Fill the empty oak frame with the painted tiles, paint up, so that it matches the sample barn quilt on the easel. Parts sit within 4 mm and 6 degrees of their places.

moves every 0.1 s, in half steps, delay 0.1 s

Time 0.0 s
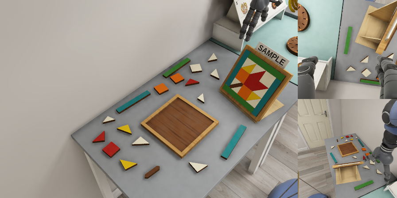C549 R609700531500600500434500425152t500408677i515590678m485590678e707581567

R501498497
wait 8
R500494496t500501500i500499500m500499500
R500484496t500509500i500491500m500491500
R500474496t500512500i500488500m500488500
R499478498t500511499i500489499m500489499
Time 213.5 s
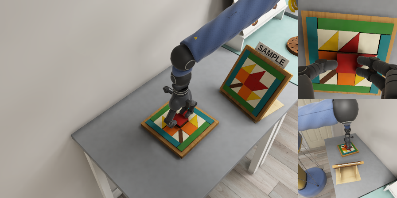C549 R517754442500600501571500570045t500465659i515532660m485532660e608616473

hold
R501500498t500502499m500496498
R501502498
R502506496
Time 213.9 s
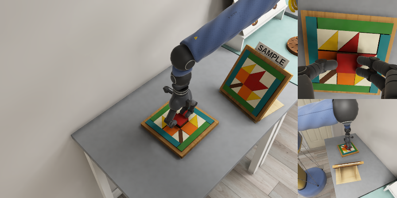C549 R517754443500600501571499570045t500465659i515532660m485532660e608616473

R500508496
R499508497
R499506497
hold
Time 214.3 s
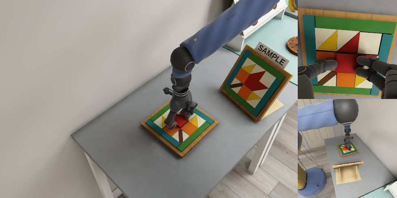C549 R517756443500600501571499570045t500464659i515531660m485531659e607618473

R499498497502502501500
hold
R502496496500500500500
Ri500498499m500498499
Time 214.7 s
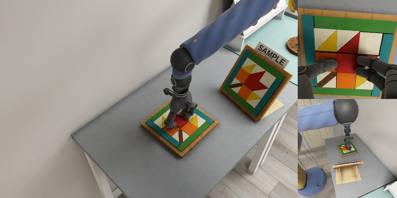C549 R517757442500600502572499570045t500464659i515531660m485531659e607618473

R499498497t500501500i500499500m500499500
Rt500499501i500501500m500501500
Rt500499502i500502500m500502500
hold
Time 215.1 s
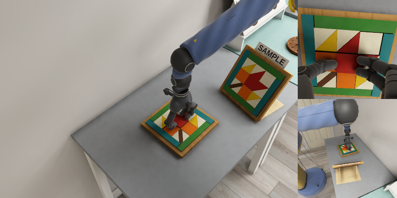C549 R517757442500600501571499570045t500464660i515531660m485531659e607618473

R501496498t500500501i500503502m500503502
Rt500500499i500503502
Rm500502502
Rt500499500
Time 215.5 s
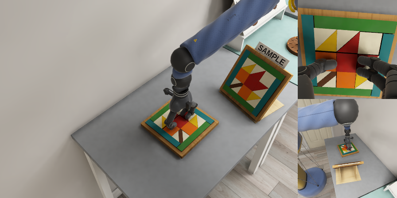C549 R517757443500600501571499570049t500463661i515535661m485534661e607618473

hold
hold
R499486497t500497506i500508512m500508512
R499474497t500486515i500517516m500516516
R500466496t500483514i500517513m500517513
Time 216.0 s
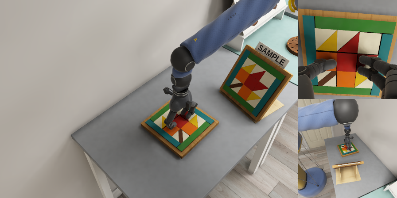C549 R517755443500600501571499570057t500461664i515541669m485540668e607618473

R503464495i500512506m500512506
R503450495m500506502
R508436490t500498500m500502501e517460494
R514424483t500498500
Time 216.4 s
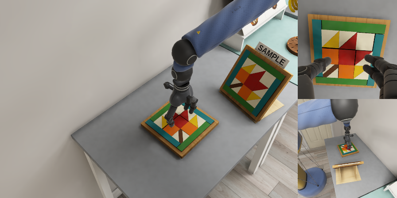C549 R518746442499600501571499570088t500445677i515556678m485555678e610613472

R520416477
R525414471
R530418466
R529426464
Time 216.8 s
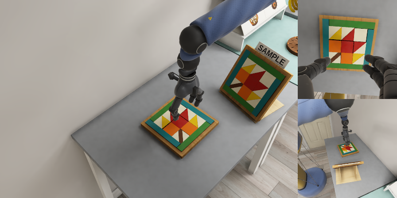C549 R523728437499600502572499570090t500443677i515556678m485555678e617602471

R528438465e525462491
R523454471
R516470479
R509484489
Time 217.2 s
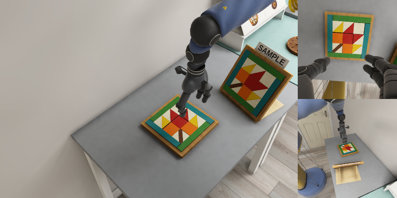C549 R529716431499600502572499570090t500443677i515556678m485555678e623593469

hold
hold
hold
hold
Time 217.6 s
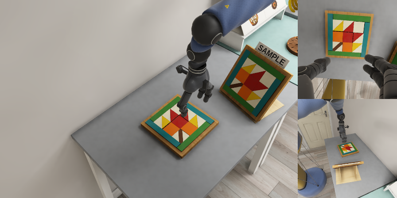C549 R529715430500600501572499570090t500443677i515556678m485555678e624592469

hold
hold
hold
hold
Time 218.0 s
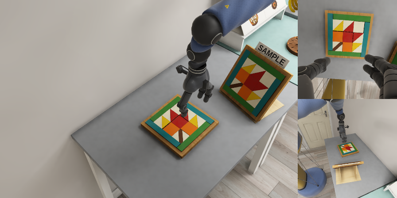C549 R529715430500600501572499570090t500443677i515556678m485555678e624592469

hold
hold
hold
hold
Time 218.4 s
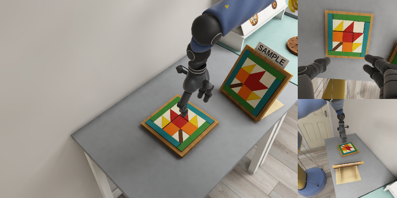C549 R529715430500600501572499570090t500443677i515556678m485555678e624592469

done
